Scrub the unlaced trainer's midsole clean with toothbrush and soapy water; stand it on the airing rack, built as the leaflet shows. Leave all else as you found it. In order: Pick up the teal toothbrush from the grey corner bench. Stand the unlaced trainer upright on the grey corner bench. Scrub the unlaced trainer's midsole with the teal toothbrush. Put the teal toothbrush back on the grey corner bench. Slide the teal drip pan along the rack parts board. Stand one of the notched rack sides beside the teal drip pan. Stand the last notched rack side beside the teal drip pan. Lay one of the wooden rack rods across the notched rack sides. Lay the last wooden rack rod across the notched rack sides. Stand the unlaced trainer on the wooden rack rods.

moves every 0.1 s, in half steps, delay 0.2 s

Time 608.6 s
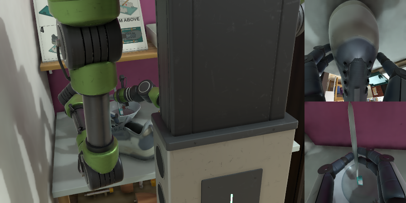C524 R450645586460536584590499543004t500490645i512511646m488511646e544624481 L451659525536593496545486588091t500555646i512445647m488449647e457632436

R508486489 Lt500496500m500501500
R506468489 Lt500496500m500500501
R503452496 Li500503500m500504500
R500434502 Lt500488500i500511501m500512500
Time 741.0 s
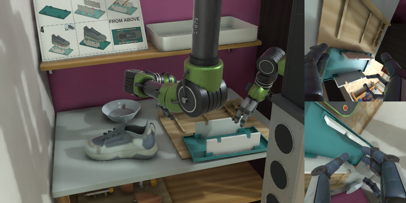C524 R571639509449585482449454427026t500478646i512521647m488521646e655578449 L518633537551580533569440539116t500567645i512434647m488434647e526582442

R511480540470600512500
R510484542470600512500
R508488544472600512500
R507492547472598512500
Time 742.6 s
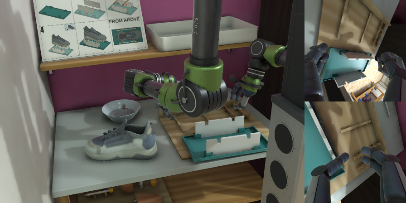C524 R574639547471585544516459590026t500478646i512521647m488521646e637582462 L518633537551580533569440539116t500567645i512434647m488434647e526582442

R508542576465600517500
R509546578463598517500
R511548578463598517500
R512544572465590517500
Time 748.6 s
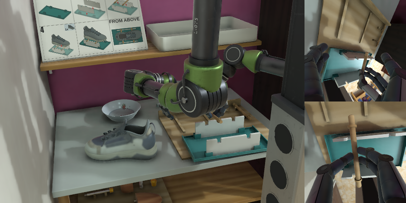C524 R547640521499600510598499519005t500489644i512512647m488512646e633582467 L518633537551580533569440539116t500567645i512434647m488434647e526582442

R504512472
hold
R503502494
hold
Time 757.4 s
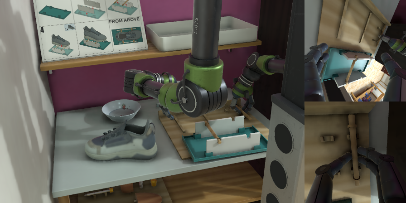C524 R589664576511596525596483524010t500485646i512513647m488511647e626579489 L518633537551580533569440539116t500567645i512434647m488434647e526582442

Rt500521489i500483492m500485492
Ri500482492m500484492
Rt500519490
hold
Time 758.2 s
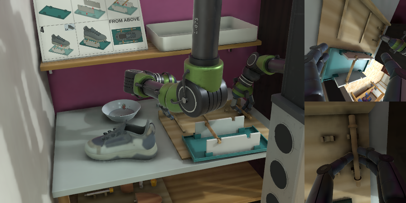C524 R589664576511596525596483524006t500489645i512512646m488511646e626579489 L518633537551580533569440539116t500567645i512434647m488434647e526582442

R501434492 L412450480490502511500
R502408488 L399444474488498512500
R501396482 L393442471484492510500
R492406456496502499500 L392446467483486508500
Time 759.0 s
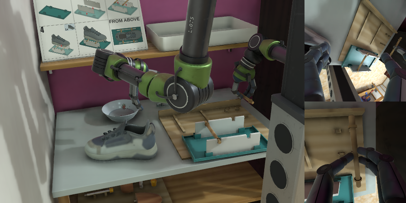C524 R587642568512597523596483523005t500489645i512512646m488512646e629581480 L488618529541588524571452552116t500567645i512434647m488434647e518582449

R460494383492502499500 L390510448468472485500
R460496383490502499500 L395530445468470483500
R460496383490502499500 L401546444470468486500
R462496384490504499500 L413564445474466486500
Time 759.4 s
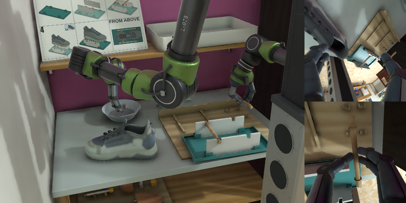C524 R581640549514597519596482522005t500489645i512512646m488512646e633582469 L470617521543589516559459570116t500567645i512434647m488434647e509580453

R464496386492504499500 L424578449476462485500
R472504395t500518492 L439592457479456479500
R484512409494502501500 L454598465484452473500
R497518433 L469590475488456472500
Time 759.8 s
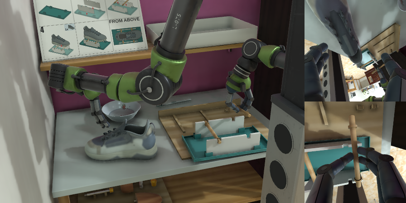C524 R574639530515598514596482521005t500489645i512512646m488512646e638582461 L455628513550586512539466586116t500567645i512434647m488434647e499577454

R502516454 L482572483491464475500
R506512473 L493546491494476483500
hold
L503506496498496500500
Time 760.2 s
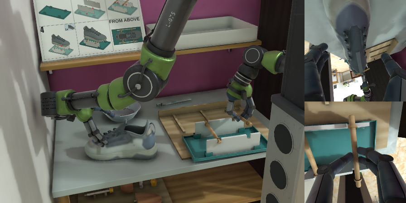C524 R573642519515598512596483521006t500489645i512511646m488511646e644581457 L450643509560578519511468594116t500567645i512434647m488434647e491574454

hold
L502498498
hold
R500506498504500501500
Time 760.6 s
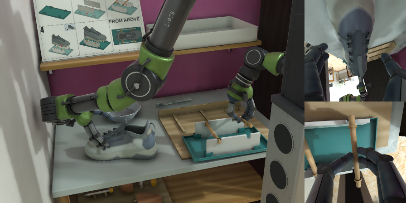C524 R573643518515598512596483521006t500489645i512511646m488511646e645581456 L450644508561577520508469595116t500567645i512434647m488434647e490574454

R498516498510500501500
R499524496512500502500
R500526498
R500522498
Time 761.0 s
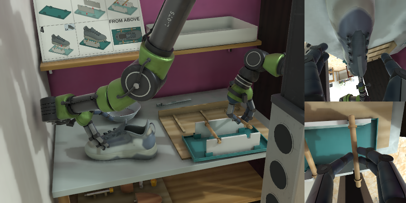C524 R573644518515598514596483520006t500489645i512511646m488511646e646581456 L450645509561577520508469595116t500567645i512434647m488434647e490574454

R502520498
R502514500
R502508502502498500500
R501504504
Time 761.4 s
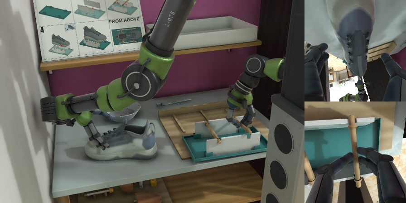C524 R573648518514598517596482520006t500489645i512511646m488511646e647581456 L450644508561577520508469595116t500567645i512434647m488434647e490574454

R501502504
R502504502504500503500
R502504500508500503500
R503506496512500504500
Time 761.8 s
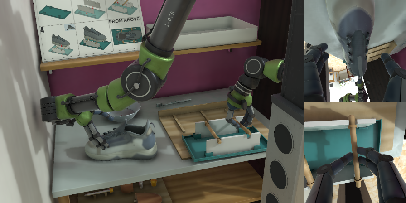C524 R573649519514597518596482521006t500489645i512511646m488511646e646581456 L450644509561577520508469595116t500567645i512434647m488434647e490574454

R503508496512500502500
R503510494512500502500
R503510494514500502500
hold
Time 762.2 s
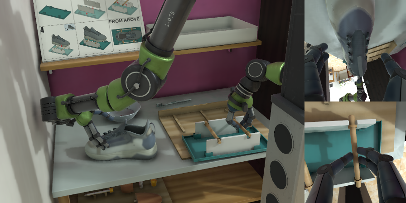C524 R573650519513596523597483519006t500489645i512511646m488511646e648581455 L450644509561577520508469595116t500567645i512434647m488434647e490574454

R503504496508500503500
hold
Ri500481491
R502498500500500500500
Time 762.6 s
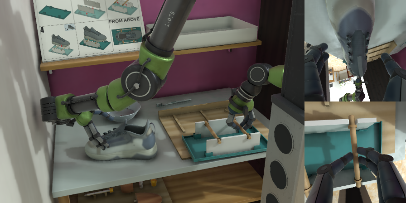C524 R573651518512595529597483518006t500489645i512511646m488511646e650580454 L450644509561577520508469595116t500567645i512434647m488434647e490574454

hold
hold
Rt500514494i500486494m500488495 L502500498500498500500
Rt500505498i500495498m500496498 L502502498
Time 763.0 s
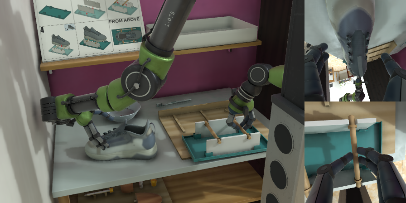C524 R573651519512595529597483518006t500489645i512511646m488511646e651580454 L450644509561577520508469595116t500567645i512434647m488434647e490574454

R500498498t500499500i500501500m500501500 L502506498502496500500
R500496498t500498500i500502500m500502500 L500508498
R500490498t500497500i500503500m500503500 L500510500504498503500
R502482498t500496500i500504500m500504500 L500510500
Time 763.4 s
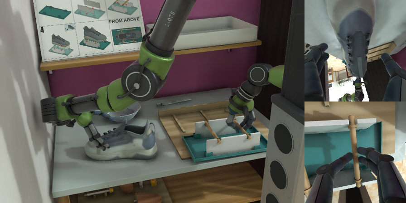C524 R573651519512595529597483518009t500487645i512513647m488513646e651580454 L450645509560577521506469595116t500567645i512434647m488434647e490574453

R504468499t500493500i500507500m500507500 L502510500
R506454503500502500500t500494500 L502510500500502502500
R512436514504506501500 L502510500498502502500
R520424527508514501500t500498500i500502500 L502514500498504500500
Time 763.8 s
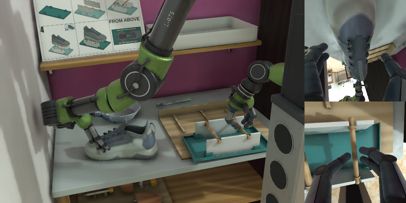C524 R573648519512595529597483518020t500481645i512518647m488518646e651580454 L449647509560577523506468594116t500567645i512434647m488434647e489573453

R534416547514524504500 L506520501
R545414565518532504500 L512526502498500498500
R552418578520534503500 L518528504
R555424584518534499500 L523530507
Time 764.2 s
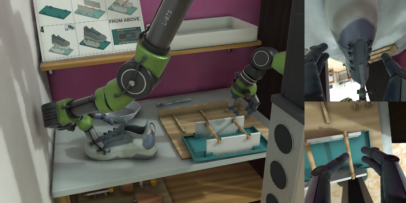C524 R576635524513594532598484509025t500478645i512521647m488521646e652580452 L450650509560577521508468595116t500567645i512434647m488434647e487572455

R555428586516536500500 L527530508
R555432586514538502500 L527530508
R548440575510536503500 L525528506
R538450560507530505500 L520522503
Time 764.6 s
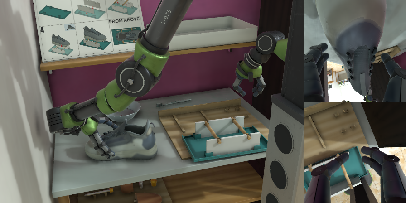C524 R585623538519591538598485487026t500478645i512521647m488521646e649580451 L453655510561577521507469595116t500567645i512434647m488434647e486572456

R525468538505520505500
L508504501
hold
hold
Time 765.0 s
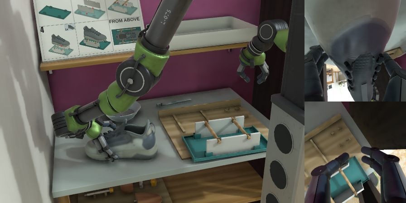C524 R590615548522590538595488471026t500478645i512521647m488521646e644581453 L456659511561577521507469595116t500567645i512434647m488434647e486572456

L502498498
hold
Lt500495500i500504500m500505500
hold
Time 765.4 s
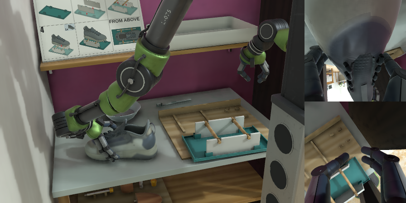C524 R591615548523590538595489470026t500478645i512521647m488521646e644581453 L456659511560577521507469595116t500567645i512434647m488434647e486572457

Lt500495500i500504500m500505500
Lt500495500i500504500m500505500
Lt500495500i500504500m500505500
Lt500495500i500504500m500505500
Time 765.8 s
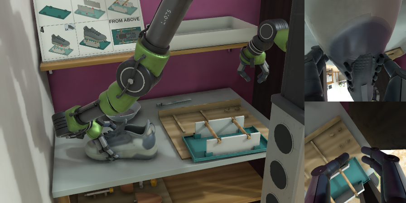C524 R590615549523590538595489470026t500478645i512521647m488521646e644581453 L456659511560577521507469595106t500562646i512438647m488439647e487572457

Lt500495500i500499500m500505500
Lt500495500m500505500
Lt500495500m500505500
Lt500495500m500505500
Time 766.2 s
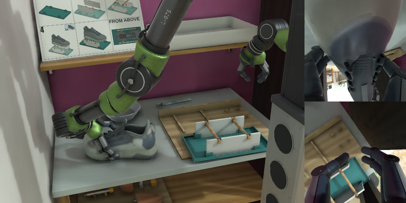C524 R590615548523590538595489470026t500478645i512521647m488521646e644581453 L456659511560577521507469595096t500555645i512439647m488446647e487572456

Lt500495500m500505500
Lt500495500m500505500
Lt500499500m500499500
Lt500491500i500507501m500507500
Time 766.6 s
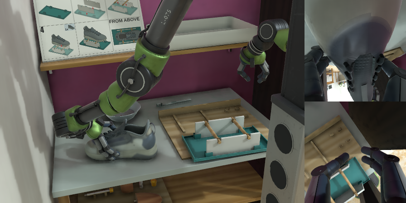C524 R591615548523590538595489470026t500478645i512521647m488521646e644581453 L456659511560577521507469595089t500550645i512438647m488450647e487572457

Lt500482499i500514502m500514500
Lt500475497i500520502m500520499
hold
Lt500475497i500522501m500520499
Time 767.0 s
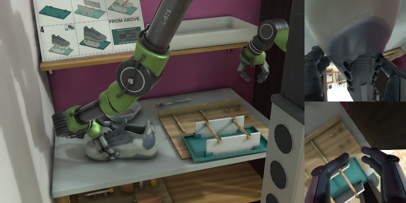C524 R591615549523590538595489470026t500478645i512521647m488521646e644581453 L456659511560577520507469595085t500548645i512440647m488452646e487572457

hold
hold
L500494498i500521501
L500486498
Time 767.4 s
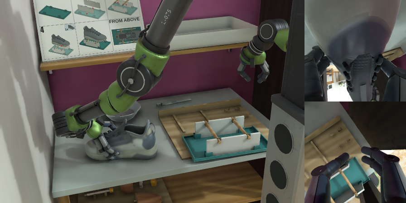C524 R591615549523590538595489470026t500478645i512521647m488521646e644581453 L456659511560577520507470595083t500547645i512441647m488452647e487572457

L500474498500500498500
L502460498501500496500
L504446499501500492500
L510438499499500490500
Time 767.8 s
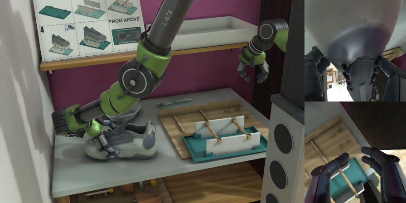C524 R590615549523590538595489470026t500478645i512521647m488521646e644581453 L456657511561577520507470595083t500546645i512440647m488452647e488573456

L520434503502502488500
L533438509502504488500
L557446512504508488500
L578456517506512489500
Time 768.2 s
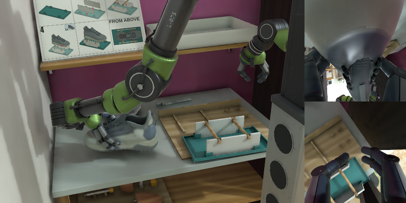C524 R590615548523590538595489470026t500478645i512521647m488521646e644581453 L458647512565574520506469595083t500546645i512440647m488452647e492575454

L596462518505514493500
L604468519503514496500
L608472519500512500500
L610474520498510502500
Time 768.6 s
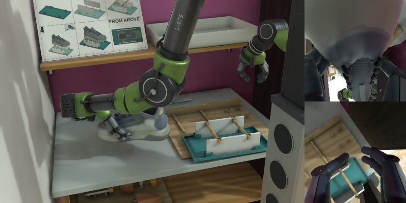C524 R590615549523590538595489470026t500478645i512521647m488521646e644581453 L470640515569570517510467594083t500546645i512440647m488452647e501578452

L612476520497510504500
L612476520497508504500
L612476520497506504500
L610476520497504504500
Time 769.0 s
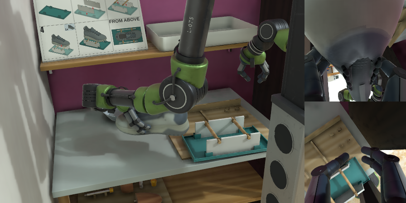C524 R591615549523590538595489470026t500478645i512521647m488521646e644581453 L489637518569572512517468593083t500546645i512440647m488452647e515581448

L611478518499502504500
L611482518502500502500
L613484516504496503500
L613486514504492503500
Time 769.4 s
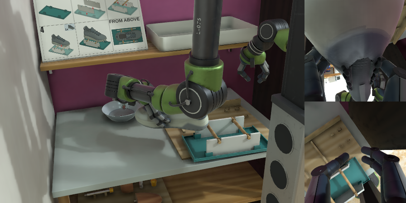C524 R591615549523590538595489470026t500478645i512521647m488521646e644581453 L505634522567574509520470593083t500546645i512440647m488452647e526582442

L614488510504486503500
L613488504504480503500
L614490496506474503500
L613492484506466503500
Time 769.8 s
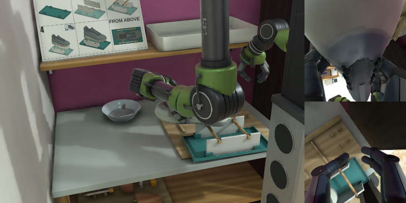C524 R591615549523590538595489470026t500478645i512521647m488521646e644581453 L526632525564575513517470594083t500546645i512440647m488452647e533582431

L608500467505460497500
L596506449501456492500
L575512442500458488500
L552512445498466488500
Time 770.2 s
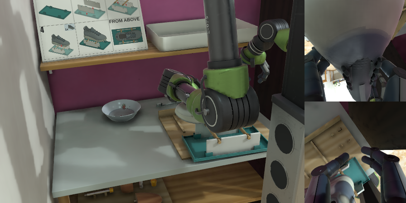C524 R591615549523590538595489470026t500478645i512521647m488521646e644581453 L545631523560576526499468595083t500546645i512440647m488452647e536578413

L528510461499478490500
hold
hold
hold
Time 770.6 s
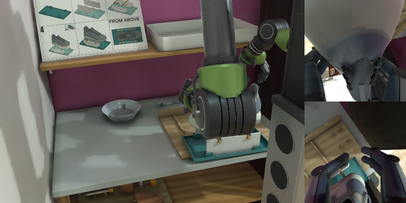C524 R591615548523590538595489470026t500478645i512521647m488521646e644581453 L553633515559572536480469593083t500546645i512440647m488452647e531572397

hold
hold
L500506500
L500512502
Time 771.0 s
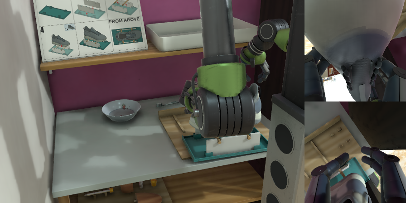C524 R591615549523590538595489470026t500478645i512521647m488521646e644581453 L553633515559572537479469593083t500546645i512440647m488452647e530571396

L499520504500502500500
L501524504
L502522502
L500518500500502500500
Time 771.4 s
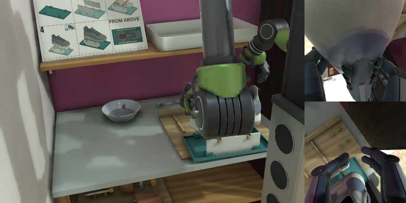C524 R591615548523590538595489470026t500478645i512521647m488521646e644581453 L553636515559572536480469593083t500546645i512440647m488452647e530572397

L500512498
L500510498
hold
hold
